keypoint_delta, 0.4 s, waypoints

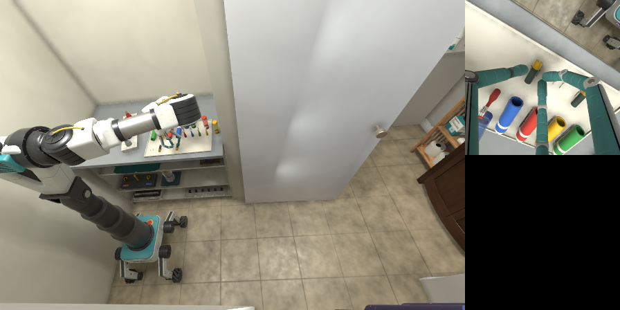R -452 945 788, 0 99 11, -100 0 -4, 17, tips 0 -31 199, 6 3 200, -6 3 200. Base. Camera 998, -8 81 59, 100 9 0

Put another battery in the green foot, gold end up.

R500534500496500500505500500t500500500i499500500m500500500
